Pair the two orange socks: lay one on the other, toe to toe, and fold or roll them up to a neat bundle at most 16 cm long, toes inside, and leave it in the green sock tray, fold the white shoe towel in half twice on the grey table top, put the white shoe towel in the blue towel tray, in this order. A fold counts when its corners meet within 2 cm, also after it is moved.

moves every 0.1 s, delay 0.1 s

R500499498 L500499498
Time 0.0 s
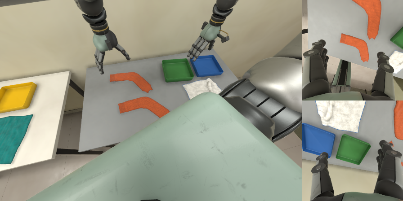C562 R574596383500600500415500448126t500425645i523574647m500574647r477574647e603502316 L454588352500600500585500553126t500576645i523426647m500426647r477426647e430504280 E468562

E510497
E536490
E568482
E594475
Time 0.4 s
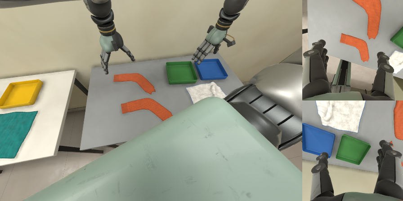C561 R586596376500600500411500455126t500425645i523574647m500574647r477574647e609502307 L463588355500600500589500546126t500576645i523426647m500426647r477426647e434504285 E473560

E603472
E591475
E561484
hold
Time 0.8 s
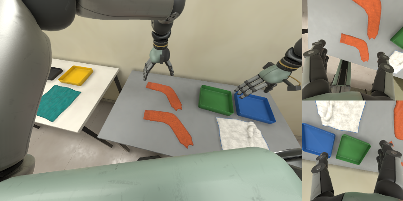C554 R635598328500600500400500494126t500425645i523574647m500574647r477574647e630504256 L514590358500600500600500507126t500576645i523426647m500426647r477426647e459506305 E496554

hold
hold
hold
hold
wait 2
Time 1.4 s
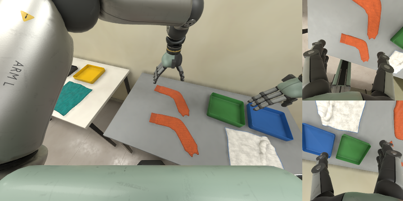C553 R642598318500600500400500501126t500425645i523574647m500574647r477574647e631504246 L523590356500600500600500500126t500576645i523426647m500426647r477426647e464506307 E500553

Li500496498r500496498
Li500487494r500487494
Li500481490r500481490
Li500477486r500477486
Li500483488r500483488
Li500490492r500490492
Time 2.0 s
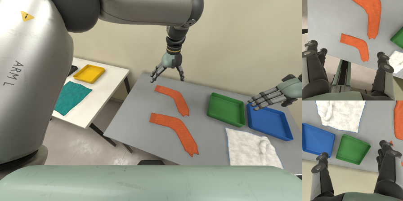C553 R642598318500600500400500501126t500425645i523574647m500574647r477574647e631504246 L523590356500600500600500500126t500576645i523407637m500426647r477407637e464506307 E500553

hold
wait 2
Ri500504498r500504498
Ri500513494r500513494
Ri500518490r500518490
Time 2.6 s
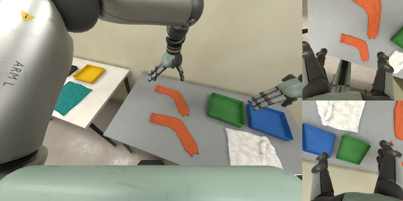C553 R642598318500600500400500501126t500425645i523576646m500574647r477576646e631504246 L523590356500600500600500500126t500576645i523398630m500426647r477398630e464506307 E500553

Ri500524485r500524485
Ri500516489r500516489
Ri500510492r500510492
Ri500504496r500504496
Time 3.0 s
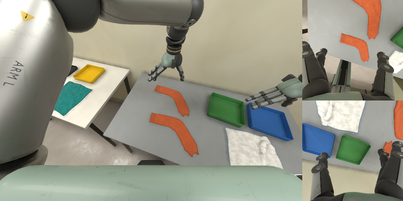C553 R642598318500600500400500501126t500424645i523599632m500574647r477599632e631504246 L523590356500600500600500500126t500576645i523398630m500426647r477398630e464506307 E500553

hold
hold
B501501494
B504502482
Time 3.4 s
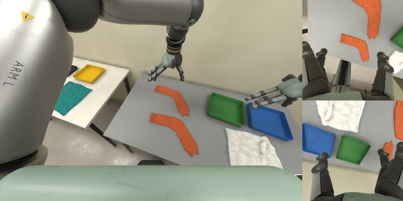C553 R642598318500600500400500501126t500424645i523602629m500574647r477602629e631504246 L523590356500600500600500500126t500576645i523398630m500426647r477398630e465506308 E500553

B508503468
B511504455
B513505444
B514505436
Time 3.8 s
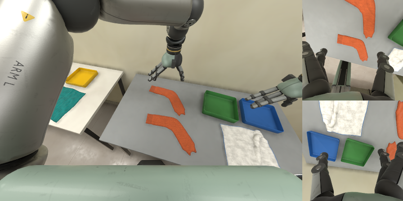C553 R642598318500600500400500501126t500424645i523602629m500574647r477602629e631504244 L523590356500600500600500500126t500576645i523398630m500426647r477398630e467506309 E500553

B516506431
B517506427
B517506425
B516506428
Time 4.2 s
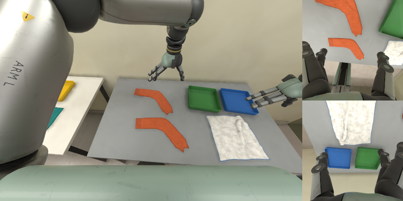C553 R642598318500600500400500501126t500424645i523602629m500574647r477602629e631504246 L523590356500600500600500500126t500576645i523398630m500426647r477398630e464506307 E500553

B515506432
B514505439
L498499498 B512504449
B509504460
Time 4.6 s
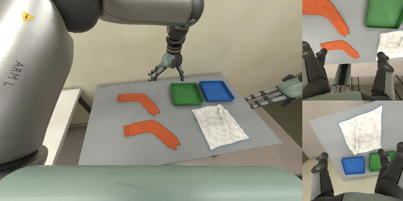C553 R642598318500600500400500501126t500424645i523602629m500574647r477602629e631504244 L523590356500600500600500500126t500576645i523398630m500426647r477398630e466506308 E500553

B506503473
B503501487
hold
hold
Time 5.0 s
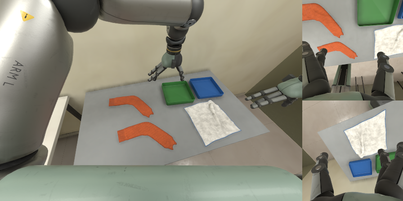C553 R642598318500600500400500501126t500424645i523602629m500574647r477602629e631504246 L523590356500600500600500500126t500576645i523398630m500426647r477398630e464506307 E500553

hold
hold
hold
R500499498
R501500496501500501500
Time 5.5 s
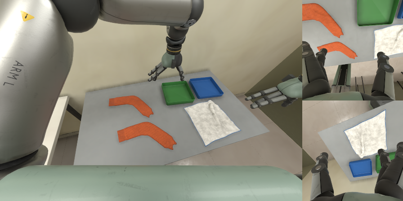C553 R642598318500600500400500501126t500424645i523602629m500574647r477602629e631504246 L523590356500600500600500500126t500576645i523398630m500426647r477398630e464506307 E500553

R502501495501501501500
R502502494501501501500
R503503493502501502500
R504504492502501503500
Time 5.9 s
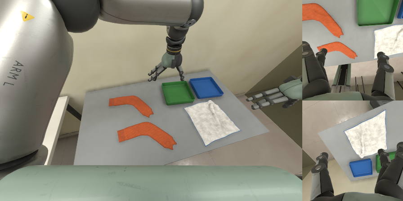C553 R643599316498600502400498502126t500424645i523602629m500574647r477602629e633506243 L523590356500600500600500500126t500576645i523398630m500426647r477398630e464506307 E500553

R504506492502501503500
R503508491502501503500
R502509491503501504500
R501510491503501504500e509517488
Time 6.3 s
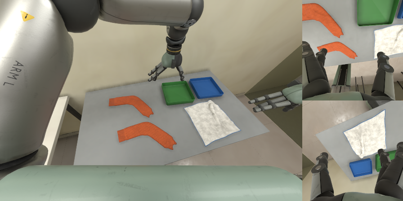C553 R645603313493600505400493504126t500424645i523602629m500574647r477602629e635511237 L523590356500600500600500500126t500576645i523398630m500426647r477398630e464506307 E500553

R499513492503500505500e510520489
R497515493503499505500e509521490
R495517494503499505500e508521491
R491518496503499506500e509525491
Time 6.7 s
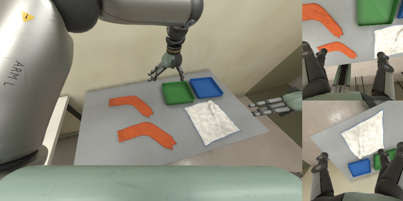C553 R645609311486598510401485503126t500424645i523602629m500574647r477602629e639519232 L523590356500600500600500500126t500576645i523398630m500426647r477398630e464506308 E500553

R488519499504498507500e509527494
R485520501504496507500e508527497
R482521504504495507500e508530500
R478520507504494506500e507530503
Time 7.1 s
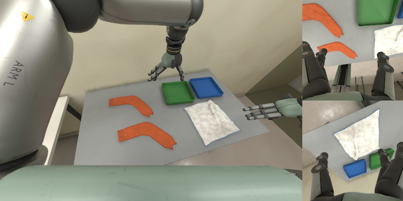C553 R639618311475596514403475498126t500424645i523602629m500574647r477602629e642530230 L523590356500600500600500500126t500576645i523398630m500426647r477398630e464506308 E500553

R475519510505494506500e505529506
R472518512505493506500e504528509
R469516514505491506500e504526512
R468514516504490505500e504525517
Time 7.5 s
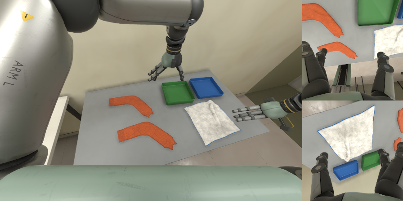C553 R628627317464592517407467486126t500424645i523602629m500574647r477602629e644541233 L523590356500600500600500500126t500576645i523398630m500426647r477398630e464506307 E500553

R466512517504490504500e503524520
R466509518505489503500e500521521
R466507518504489502500
R468506516503489501500
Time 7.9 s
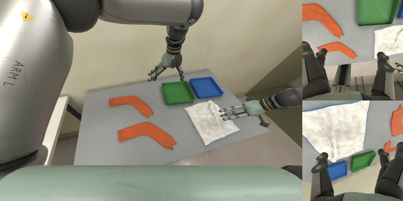C553 R616632324457589517412463471126t500424645i523602629m500574647r477602629e645548238 L523590356500600500600500500126t500576645i523398630m500426647r477398630e464506307 E500553

R470504515502489500500e497512527
R474503513501490498500e496505528 Le503500500
R478502512501490496500e496500528
R481501511500489494500e494497530
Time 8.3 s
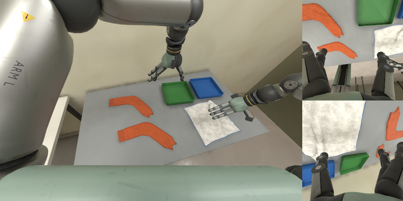C553 R602635331455589512418465455126t500424645i523602629m500574647r477602629e643554252 L523591356500600500600500500126t500576645i523398630m500426647r477398630e464506307 E500553

R485498510499490493500e493495531
R491497509499492492500e493493527
R494496508499492492500e492490526
R498494507499492491500e492487525
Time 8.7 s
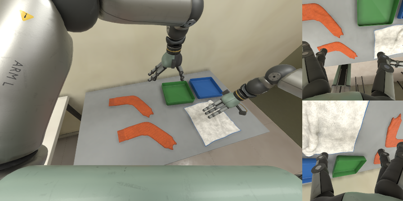C553 R597634335464593505422473444126t500424645i523602629m500574647r477602629e640550263 L523590356500600500600500500126t500576645i523398630m500426647r477398630e464506307 E500553

R502493506499493490500e492485522
R504491507500494490500e492484519
R506490506500495490500e492486517
R507489505500496491500e492483514
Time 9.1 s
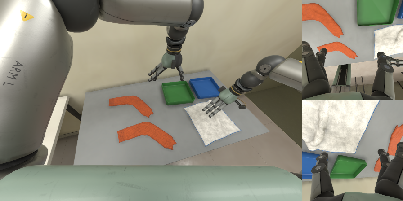C553 R599632339477597501425483436126t500424645i523602629m500574647r477602629e637544270 L523590356500600500600500500126t500576645i523398630m500426647r477398630e464506307 E500553

R508489505500496491500e492482513
R509487505500497491500e492485512
R509488504500497492500e493486510
R509490502500498493500e493488509
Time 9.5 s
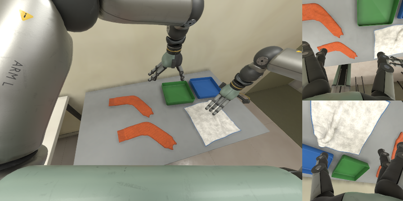C553 R603627341490599500427492432126t500424645i523602629m500574647r477602629e634537275 L523590356500600500600500500126t500576645i523398630m500426647r477398630e465506307 E500553

R508490502500498494500e495489506
R506491501500499495500e495491506
R504493501500499496500e495493506
R503495500500499497500e496495505
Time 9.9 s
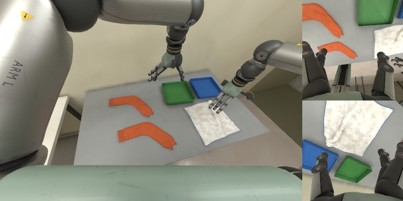C553 R607624342497600500428498430126t500424645i523602629m500574647r477602629e633533276 L523590356500600500600500500126t500576645i523398630m500426647r477398630e465506307 E500553

R502496500
hold
hold
hold
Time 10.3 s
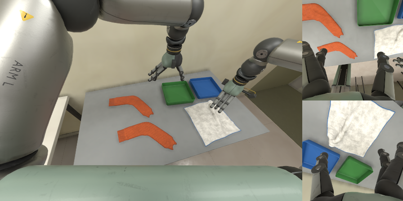C553 R608623343500600500429500430126t500424645i523602629m500574647r477602629e632532276 L523590356500600500600500500126t500576645i523398630m500426647r477398630e465506307 E500553

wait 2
R498498498
hold
R498498498
hold
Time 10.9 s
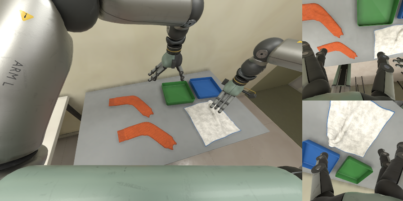C553 R608622343500600500429500430126t500424645i523602629m500574647r477602629e632532276 L523590356500600500600500500126t500576645i523398630m500426647r477398630e464506307 E500553

hold
R493500499t500502500m500499500 L493502500500498500500t500498500m500502500
R485502500t500505500m500495500 L486505501500494500500t500495500m500505500
R474504501t500508500m500492500 L476511503500490500500t500492500m500508500
R465505502t500510500m500490500 L467515505500487500500t500490500m500510500
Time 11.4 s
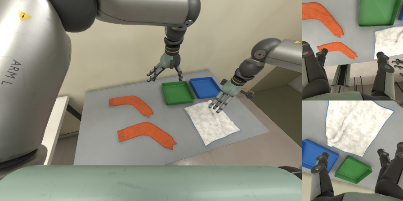C553 R605623343500600500429500430126t500427645i523602629m500572647r477602629e631532278 L520591356500600500600500504126t500573645i523398630m500429647r477398630e462506308 E500553

R459506503t500510500m500490500 L462518506500484500500t500490500m500510500
R457508503t500509500m500490500e482497524 L461518506500483500500t500491500m500510500
R457508503t500507499m500489499 L462518506500484500500t500493500m500511500
R457508502t500506499m500489499 L461518506500483500500t500494500m500511500
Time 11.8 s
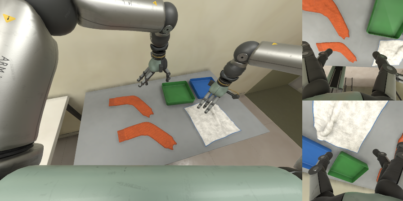C553 R589626345500600500429500430103t500438646i523602629m500559647r477602629e626531286 L506599359500600500597500526103t500562646i523398630m500441647r477398630e449510313 E500553

R458507502t500506500m500489500 L461519506500483500500t500494499m500511500
R458507502t500507500m500490500 L461519506501483500500t500493499m500511500
R458507503t500508500m500489500 L462518506501484500500t500492499m500511500
R457508503t500509500m500489500e472501525 L461518507500484500500t500492500m500511500
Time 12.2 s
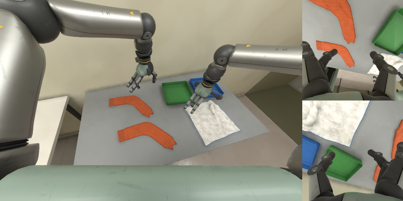C553 R571630346500600500429500430083t500445645i523602629m500546647r477602629e618531296 L490607363500600500587500550083t500555645i523398630m500454647r477398630e434515315 E500553

R458508502t500509500m500488500 L461519507500483500500t500491500m500512500
R458508502t500509500m500488500 L461519507500483500500t500491500m500512500
R457508503t500509500m500488500 L462518506500483500500t500491500m500512500
R458507503t500509500m500495500 L462518506500483500500t500491500m500505500
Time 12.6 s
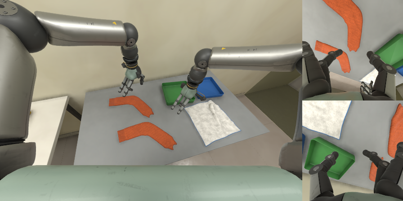C553 R551634348500600500429500430058t500455645i523602629m500531647r477602629e603533308 L471617367500600500569500572057t500545645i523398630m500470647r477398630e420523316 E500553

R458507502t500509500m500495500 L461519506500483501500t500491500m500505500
R458507502t500510500e463505518 L462518507500484500500t500489500
R458508503t500511499 L462518507500484500500t500488500
R458508503t500502500m500498500 L462518507500483500500t500497499m500506498
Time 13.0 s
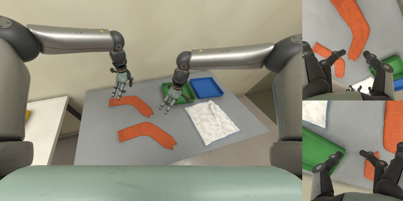C554 R532638350500600500429500430041t500466645i523602629m500525646r477602629e588536316 L455625370500600500549500587041t500534645i523398630m500476647r477398630e410529314 E500553

R458508503t500508498i500499501m500486496r500499501 L462519507501483501500t500488497i500501501m500520493r500501501
R458508503501500500500t500502500i500501500m500499500r500501500 L462519507501483501500t500498500i500499499m500499500r500499499
R459508502t500505500m500503501 L463518506500483500500t500496501m500494502
R459508502t500503499i500500501m500501500r500500501 L463518506500483500500t500499501
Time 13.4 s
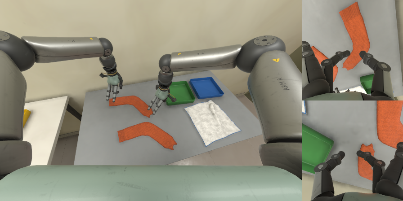C554 R516642352500600500429500430028t500471644i523602629m500517645r477602629e576539320 L440633373500600500528500596022t500526644i523399630m500487644r477399630e405534313 E500553

R459508503500500500500t500512497i500495504m500484494r500495504 L463518507500483500500
R459507503t500502500i500499501m500502500r500499501e455508502 L464518507500484500500
R460507502i500502498m500507502r500502498e457508500 L464518506501484500500
R464506502i500504496r500504496e461508498 L467516505501485501500
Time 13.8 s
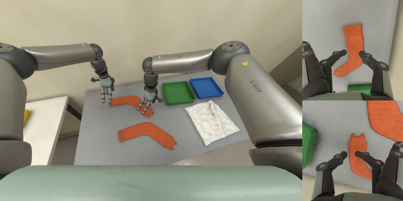C554 R498645353501600500429500430017t500478643i523598633m500513643r477598633e558543322 L424641377500600499503501600031t500526645i523399630m500477647r477399630e400540312 E500553

R474505501t500498501i500503497r500503497 L476511504500489501500
R484504501i500504497r500504497 L486507502500493500500
R494501500 L495502500
R499499499i500503497r500503497
